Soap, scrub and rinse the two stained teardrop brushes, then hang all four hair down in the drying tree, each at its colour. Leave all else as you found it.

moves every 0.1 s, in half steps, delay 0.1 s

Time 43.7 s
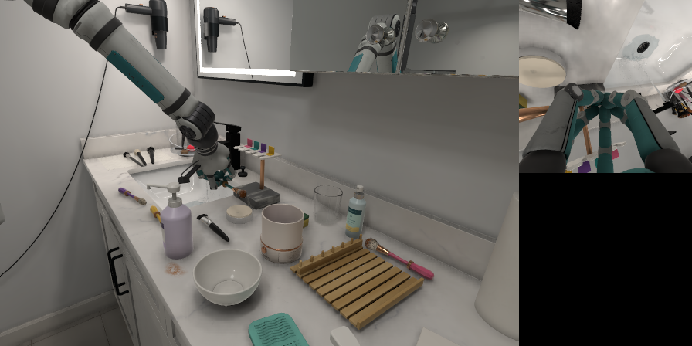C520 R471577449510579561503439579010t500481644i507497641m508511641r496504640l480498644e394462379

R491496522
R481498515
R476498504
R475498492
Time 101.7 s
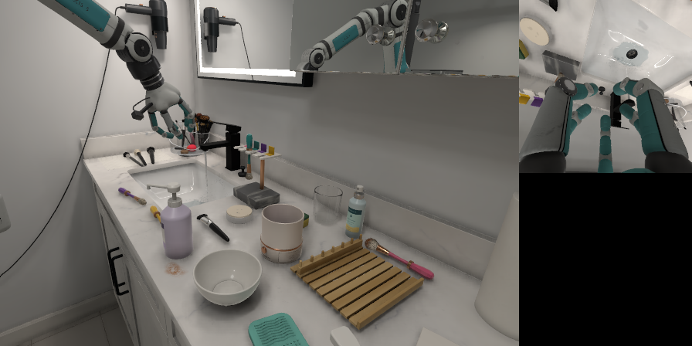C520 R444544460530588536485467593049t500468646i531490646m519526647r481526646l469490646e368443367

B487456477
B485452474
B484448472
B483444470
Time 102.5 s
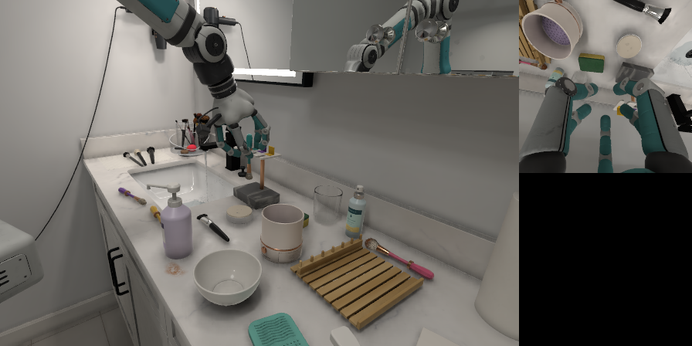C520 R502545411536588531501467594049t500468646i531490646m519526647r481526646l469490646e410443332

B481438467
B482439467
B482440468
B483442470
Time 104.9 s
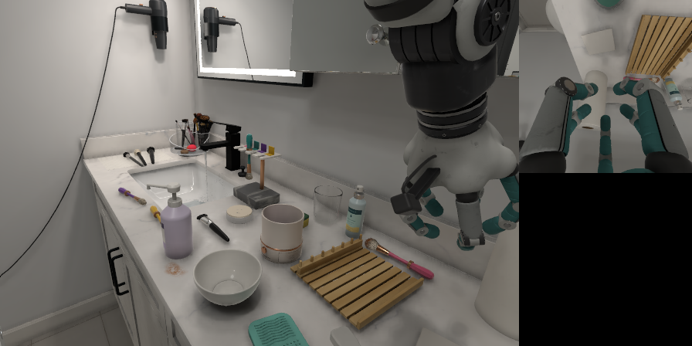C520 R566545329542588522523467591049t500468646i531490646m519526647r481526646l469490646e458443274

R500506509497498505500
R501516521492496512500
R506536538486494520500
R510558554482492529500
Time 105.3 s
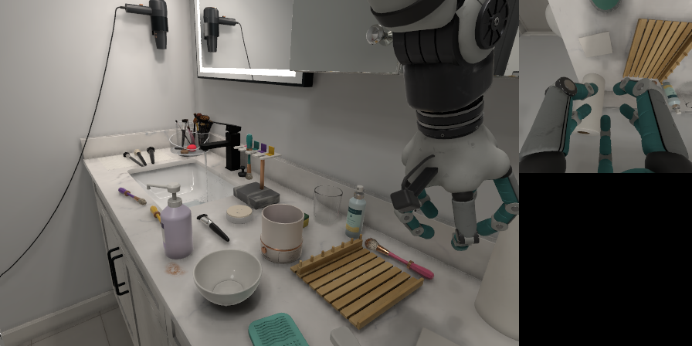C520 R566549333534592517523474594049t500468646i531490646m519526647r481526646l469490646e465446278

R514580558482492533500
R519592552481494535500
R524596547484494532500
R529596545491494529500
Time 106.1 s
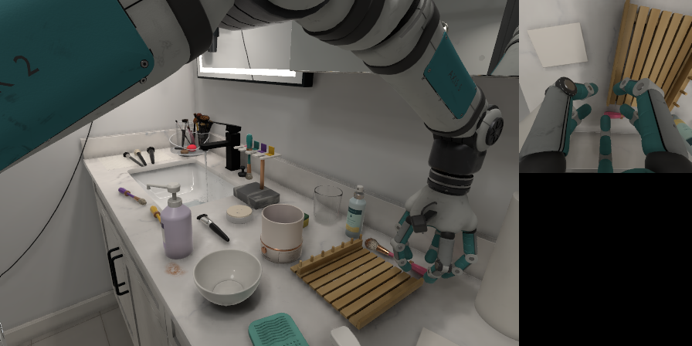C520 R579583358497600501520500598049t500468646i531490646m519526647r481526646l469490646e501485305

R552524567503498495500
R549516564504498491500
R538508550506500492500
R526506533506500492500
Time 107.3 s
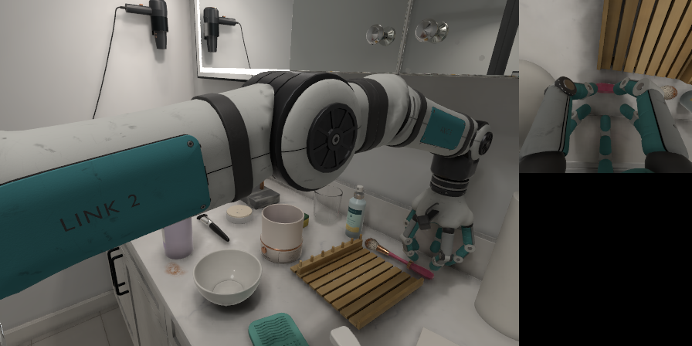C520 R592591374502600504522495597051t500466646i532490646m520527647r480527647l468490646e508514313

R502536496
R499530497501502498500
R499522497
hold
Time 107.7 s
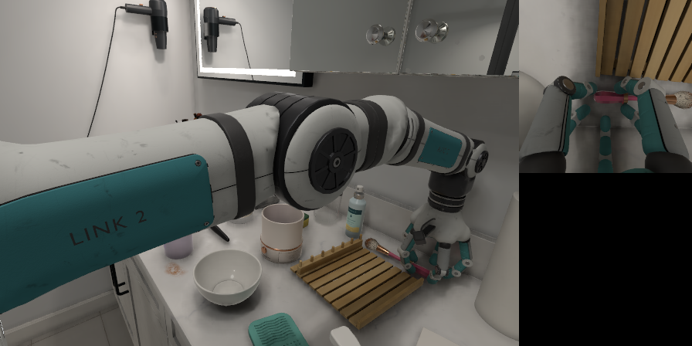C520 R592598374503600505524495597052t500466646i533489646m520527647r480527647l468490646e508517313

hold
R496498498500500500500
hold
hold
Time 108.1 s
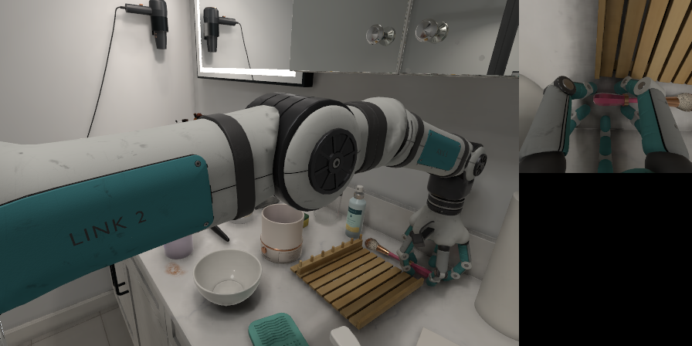C520 R592599374503600504524495597052t500466646i533489646m520527647r480527647l468490646e508517313

R499498497
R499498497500502500500t500503500i497501500m497497500r502497500l503501500
R499498497500506500500t500505500i496502500m497496500r503496500l504501500
R497498496500512500500m497496500l504501500
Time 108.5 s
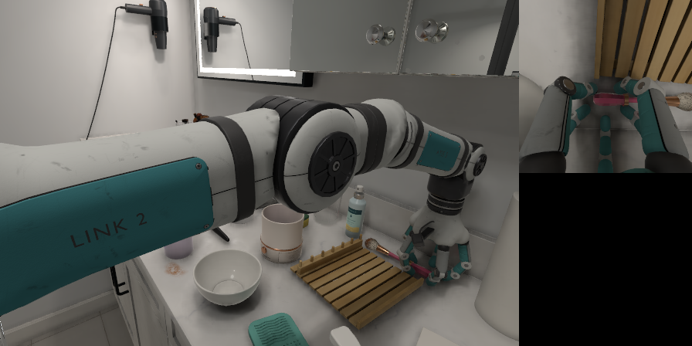C520 R592599374503600504526495596048t500468646i531490646m518525647r481526647l469490646e508518313

R497498496500516500500t500505500i496501500m497495500r503496500l504501500
R498498499500516500500t500505500i496501500m497495500r503496500l504501500
R498498499500518500500i496501500m497495500r503496500l504501500
R497498496500518500500t500505500i496502500m496495499r503496500l504501500
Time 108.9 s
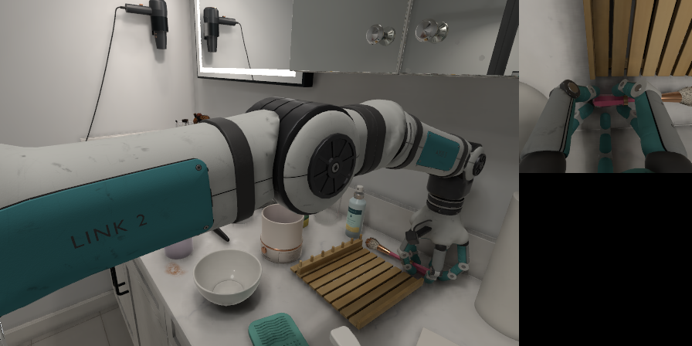C520 R592599374503600504538495592036t500474646i527491647m515521647r484521647l474491646e508519313

R497496496500516500500t500505500i495502500m496495499r503496500l504501500
R496498498500514500500t500505500i500501500m497495500r503496500l504502500
R498500499500510500500t500503500i501500500m501500500r503496500l500501500
R499498497500506500500t500499500r503496500
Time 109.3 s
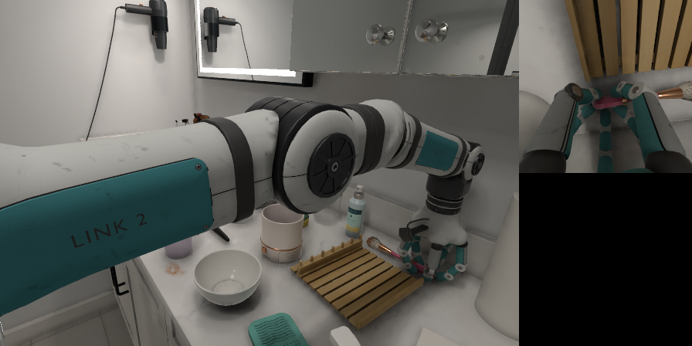C520 R592599374504600503547495588027t500478647i526491647m512518648r488517647l476493647e508519314

Rm501500499r503496500l500499500
Rr503496500l500499500
Rr504495500
Rr504495500
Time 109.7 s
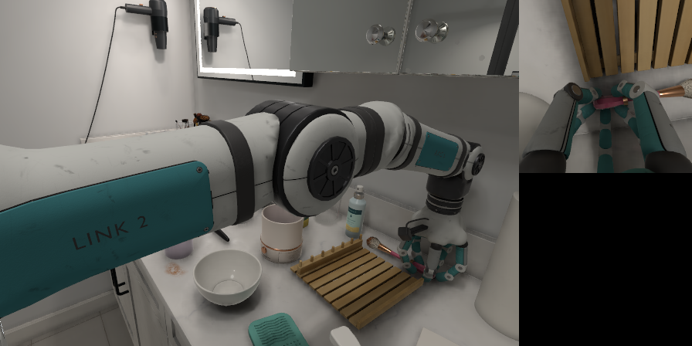C520 R593599374504600503548496588025t500477647i526491647m513519647r491512647l476492647e508519314

Rr504495500
R496498498r504495500
Rt500504499i494502498m497495498r504495497l505502498
R496496498t500510496i486505494m492489494r508489491l513504494
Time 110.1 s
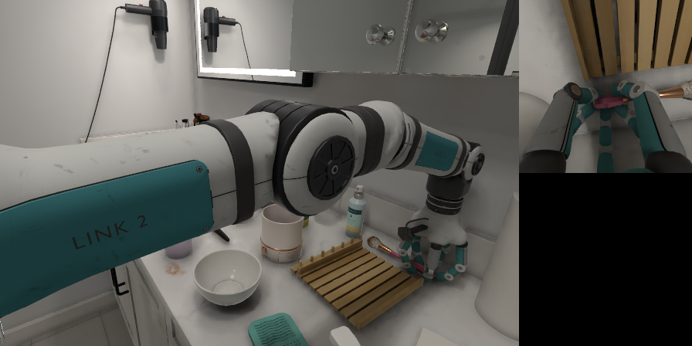C520 R592599374504600503548496588022t500477647i526491647m513518647r493509648l476493647e508519314

Rt500515492i479507489m488483489r512483484l520506489
Rt500515492i480508489r512482484l518505490
R497498496t500512493i485508491m497490494r509484487l513503493
R497496496t500509495i490509494m501493497r506487491l510500495
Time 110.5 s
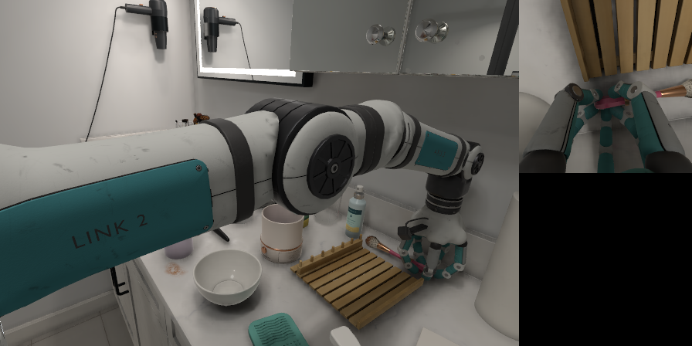C520 R592599374504600503548496588015t500479646i522490645m507514644r495509646l481495644e508518314

R497484496
R497470496r506486490
R493452492501504498500i490509494
R487438485501508498500
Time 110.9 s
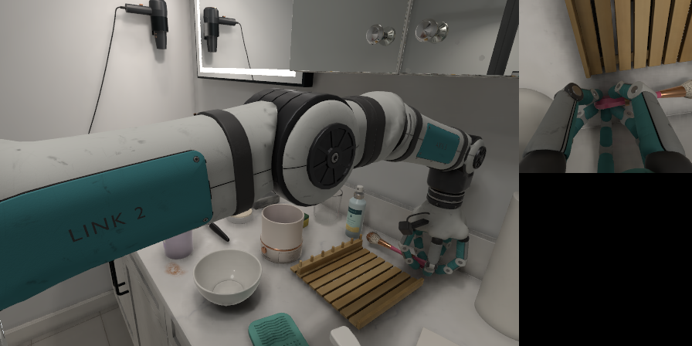C520 R592594374504600503549495587016t500479646i522490645m507514644r495509646l480495644e507512313

R479442474502512496500t500510495i489510493m501491497r506484490l511500495
R472462466501514494500i490510494m502492498r505485491l510499496
R465472461503518488500i490511494
R462474459507520486500m502491497
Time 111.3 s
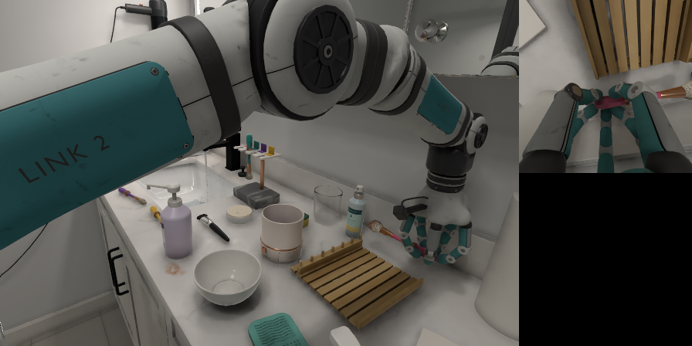C520 R587584368510599504558491581016t500479646i522491645m507515644r495509646l480495645e501490309

R449468462507518486500i489511494m502490497r505483490l512500495
R433460468506516483500i490511494m503491497r504484491l511500495
R414446485501512480500
R399434502498506481500t500511495i489512493m503490497r505483490l512500495
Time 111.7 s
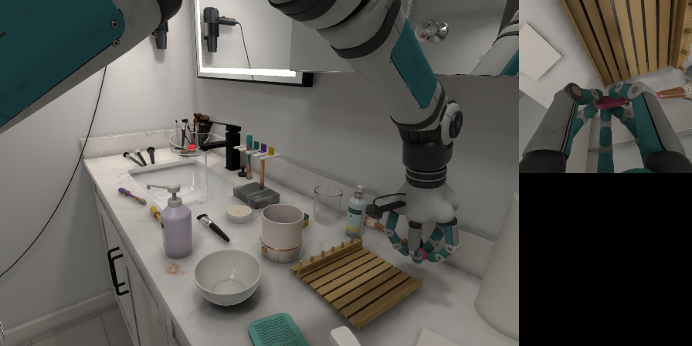C520 R574576362524597506565479573016t500479646i523491646m507515644r494509646l480495645e487468302

R393432519493498481500t499512494i487512492m502488496r506482488l514500494
R392434530491492482500t499514492i485513490m501486494r507480486l516501492
R391440541493484481500i484513490r507479486
R392448544496474480500t499513493i486513491m503488495r505481488l514500493
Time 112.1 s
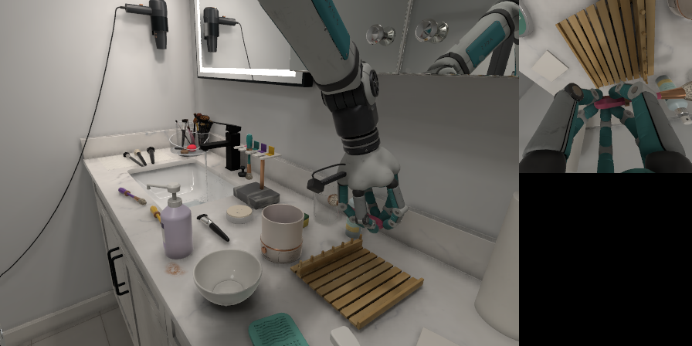C520 R551562368538592504557473578015t500479646i522491645m507514644r494508646l481495645e468454298

R400462547498464481500t499510495i490512494m505491498r503484491l510499495
R413474547499458484500i489513493m505490497r503483490l512500494
R438488537501464489500t499513493i487514491m504488496r505481488l514500493
R464494525501474494500t499514492i485514490m503486494r506480486l516501492
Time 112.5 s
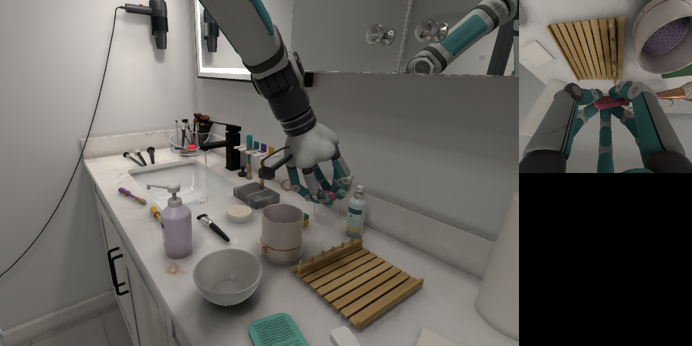C520 R533556378547587515530468590016t500479646i523491646m507514644r494508646l481494645e457449294

R484498510501486498500t499513493i486514491m504487496r505481488l514500493
Rt499511494i490513493m505490497r502484490l511499495
R499498497t499510495r502484491
Rt499511494
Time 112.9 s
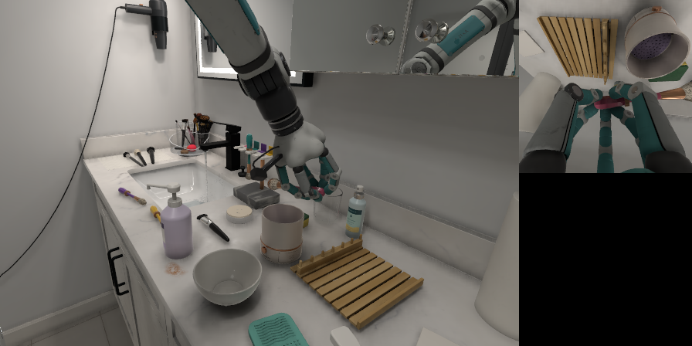C520 R530556380546587518524468592016t500479646i523491646m507515644r494508646l481494645e456448294

Rt499511494
hold
R502498496
R504498495
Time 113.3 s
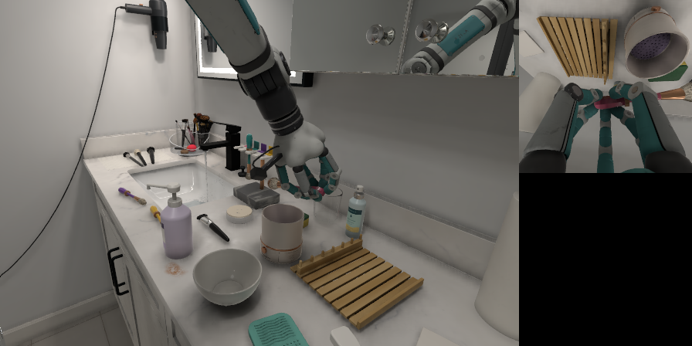C520 R530556380546587518524468592016t500479646i523491646m507515644r494508646l481494645e456448294

hold
hold
hold
B500502500
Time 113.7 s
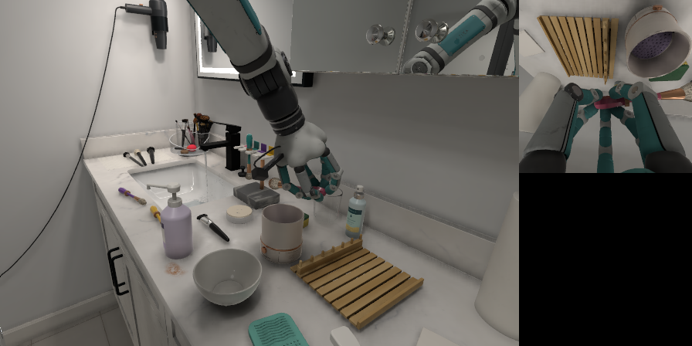C520 R531556380546587518524468591016t500479646i523491646m507515644r494508646l481494645e456448294

B501509500
B503520500
Rt499511494 B506532500
Rt499511494 B507542500
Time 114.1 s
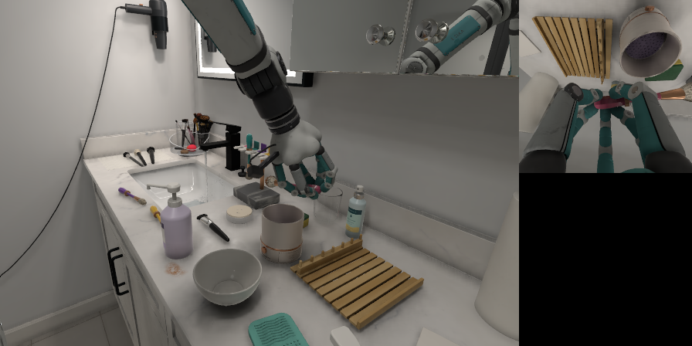C520 R527556385546587518524468591016t500479646i523491646m507515644r494508646l481494645e451448300

Rt499511494 B509551500
R496498500t499511494 B510558499
Rt499511494 B510563499
Rt499511494 B510565500
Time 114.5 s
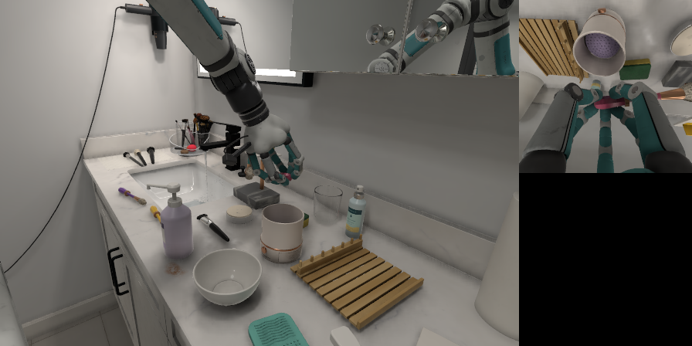C520 R511556405546587518525468591016t500479646i523491646m507515644r494508646l481494645e436448320

Rt499511494 B511564500
Rt499511494 B511562500
Rt499511494 B509558500
Rt499511494 B508551500
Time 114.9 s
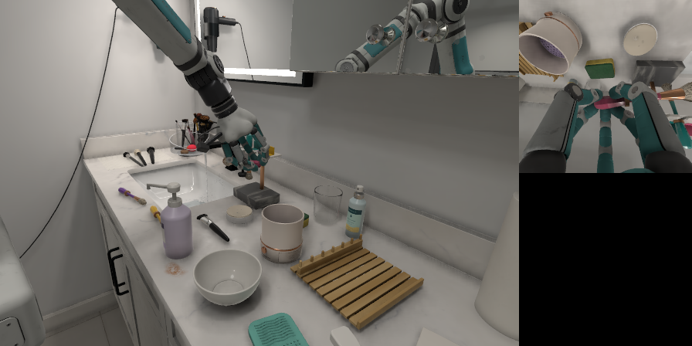C520 R495556427546587518525468592016t500479646i523491646m507515644r494508646l481494645e420448341

Rt499511494 B507542500
Rt499511494 B505532500
Rt499511494 B503521500
Rt499511494 B502510500
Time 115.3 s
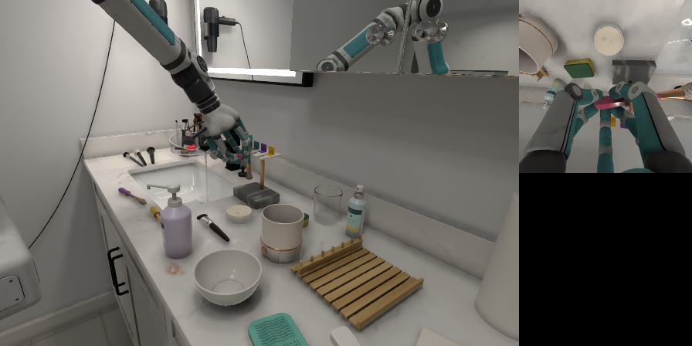C520 R485556438546587518525468591016t500479646i523491646m507515644r494508646l481494645e411448352

Rt499511494
Rt499511494
Rt499511494
Rt499511494
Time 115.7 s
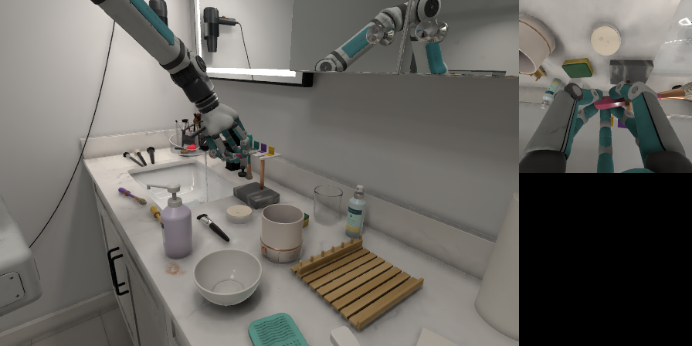C520 R486556438546587518525468591016t500479646i523491646m507515644r494508646l481494645e410448353

Rt499511494
Rt499511494
Rt499511494
Rt499511494
